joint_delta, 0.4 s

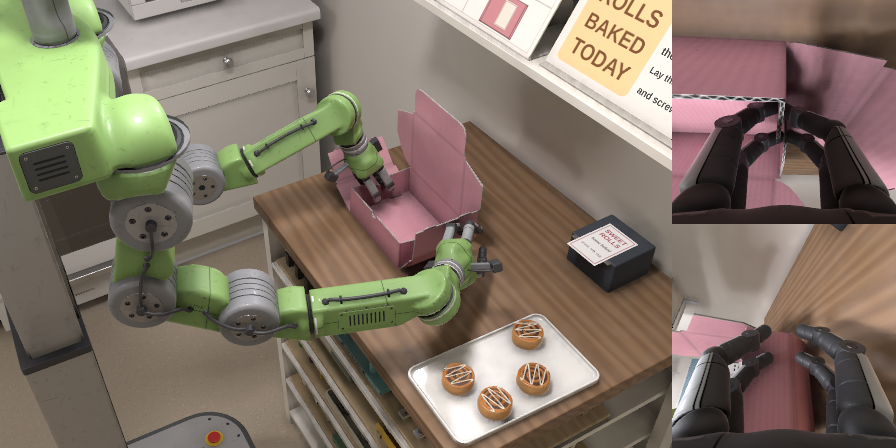R joints 19 -15 66 40 89 -70 101, 661 -185 954, 75 59 -29, -1 -44 -90, 26, tips 19 -21 146, 18 21 146, -18 21 147, -18 -21 147. L joints -11 4 45 64 32 -110 -44, 622 112 894, 37 0 -93, -1 100 -1, 0, tips 17 1 144, 18 -11 147, -18 -6 142, -18 8 143. Torso joints 712. Base. Camera -59 -1092 1973, 33 69 -65, 89 -45 -3

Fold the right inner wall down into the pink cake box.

R451489490506506553494515t500492500i500508500m500508500r500487499 L500496493503492511495500t501475483i500544469m500515492r500488495 B500500500
